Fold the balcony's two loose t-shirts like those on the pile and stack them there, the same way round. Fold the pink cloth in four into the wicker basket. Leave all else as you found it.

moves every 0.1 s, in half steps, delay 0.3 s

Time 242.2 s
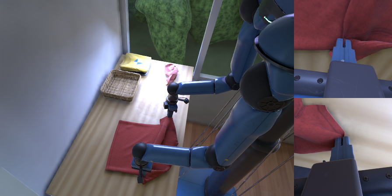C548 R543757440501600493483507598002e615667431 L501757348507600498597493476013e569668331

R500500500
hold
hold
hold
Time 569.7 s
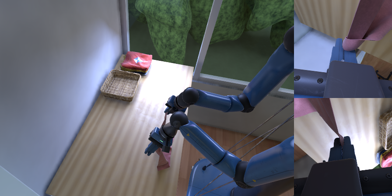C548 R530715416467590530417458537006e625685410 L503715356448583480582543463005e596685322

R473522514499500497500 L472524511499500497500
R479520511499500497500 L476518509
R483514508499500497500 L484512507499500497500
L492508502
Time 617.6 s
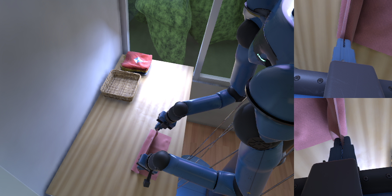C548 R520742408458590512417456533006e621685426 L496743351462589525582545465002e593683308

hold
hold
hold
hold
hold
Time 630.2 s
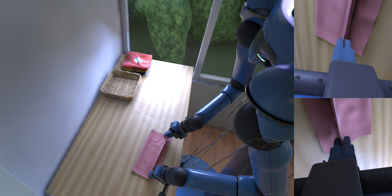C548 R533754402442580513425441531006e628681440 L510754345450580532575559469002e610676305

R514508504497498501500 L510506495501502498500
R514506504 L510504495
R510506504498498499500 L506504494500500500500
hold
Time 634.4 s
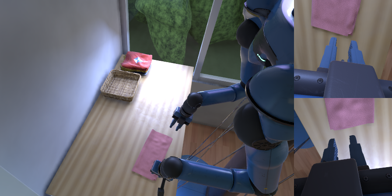C548 R543734403469595494411473536026e637679432 L517734339482595527589527464026e606679311

B489476539
B487473547
B486469554
B485465559
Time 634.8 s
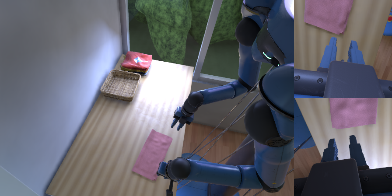C548 R545734404469595491408473527026e636679442 L526734338479595525592527473026e618679319

B484462563
B483460568
B482457572
B481455574
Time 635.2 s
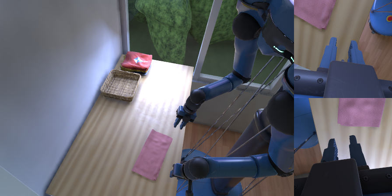C548 R549734405471595486405473513026e634679455 L540734337476595521595527487026e631679330

B481455575
B481455576
B481455575
B482456574
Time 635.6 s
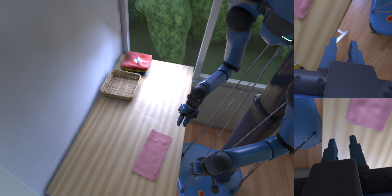C548 R555734409475595479404473489026e623679480 L563734341471595514595528511026e655679360

B483458571
B483460568
B483462564
B484465559
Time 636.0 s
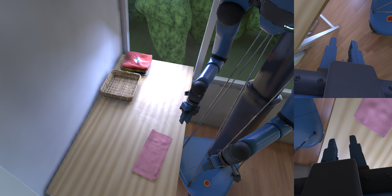C548 R558734413480595475409473470026e612679494 L580734347469595508591528530026e665679381

B486469553
B488473547
B489477540
B491481532
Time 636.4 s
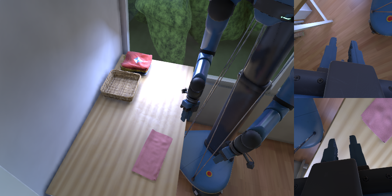C548 R560734417485595471416473453026e598679508 L594734357468595502584528547026e671679407

B494486524
B496491516
B497496508
hold
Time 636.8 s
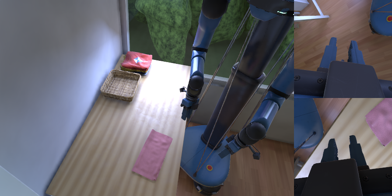C548 R561734420489595470422473443026e587679514 L602734364468595498578528556026e673679424

hold
hold
hold
hold
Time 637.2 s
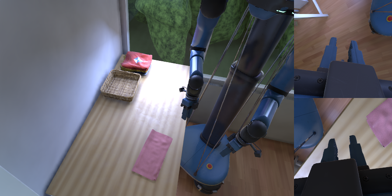C548 R562734420489595470423473442026e585679516 L603734365468595498577527558026e673679428

R488492488500498500500 L488490500500496500500
R476482471501494498500 L473482498501494498500
R464472452504490498500 L458474493502490497500
R452466440504488498500 L445468490502488497503
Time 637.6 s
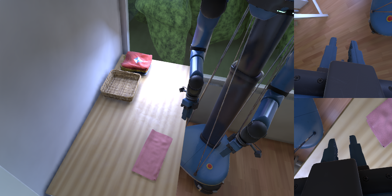C548 R561733419490595470424473441026e585680514 L602733365468595497576527559026e673679427

R447466437504486498500 L439466488504486498500
R446468439504486498503 L438466490505486496500
R445466440504486498500 L435466491503486495500
R444468442504486498500 L435468488502486497500
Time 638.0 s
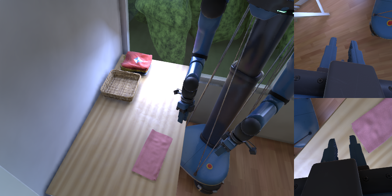C548 R553727409493595471428475435026e585684502 L593727364470595496572525565026e672682419

R444470442504486498500 L433470487502486497500
R446472443506486499500 L434472485502486497500
R445474445504488498500 L432474484504486498500
R443476444504488498500 L431476483505486496500
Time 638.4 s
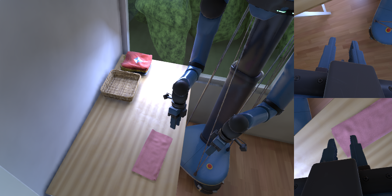C548 R540720396499596473435479427029e578687481 L579720361474596495565522573029e661686406

R442478446506488499500 L431478483505488496503
R442478446506488499503 L428478484505488496500
R443480448504488498500 L426480483505490496500
R442480450506490499500 L425482480505490496500
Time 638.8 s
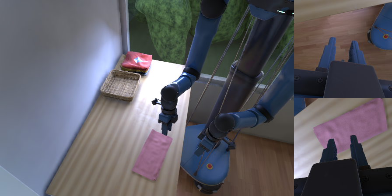C548 R526714381503597478443483419029e564684458 L561714357478597495556517581029e640687394

R442482450508490498500 L425482477507490497500
R440482449507490497500 L421482475507490497500
R439484451507490497500 L420484474508490495500
R438486452507490497500 L417484475508490495503
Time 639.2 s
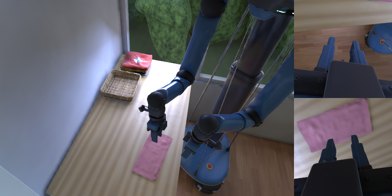C548 R515711372507598482449488415032e555679447 L547711353481598497551512585032e627684388

R438486452506490499500 L416486472507490497500
R438488455506492499503 L419488471504490498500
R449490464506494499500 L435490476504492498500
R464492475504494500500 L454492483504494498500
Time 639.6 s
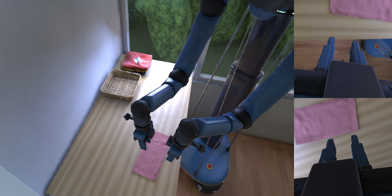C548 R501707360511599488456494410032e543667432 L529707348485599502544505590032e609676380

R484496488 L476496493
L494498499
R502498501
hold
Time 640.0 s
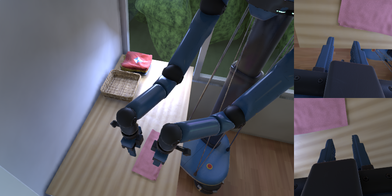C548 R491706353512599493461498408035e532651421 L515706343488599504539501592035e594665373

hold
hold
hold
hold
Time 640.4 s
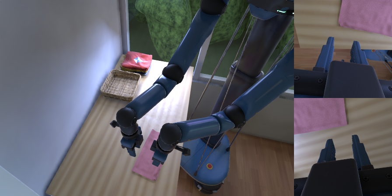C548 R491706353512599493461498408035e532651421 L515706343487599504539502592035e594665373

R502502501 L502500501
R502510501e500510500 L502510501e500512500
R502522501e498524499 L500522500e500526500
R500534500e498536499 L500534500e500538500
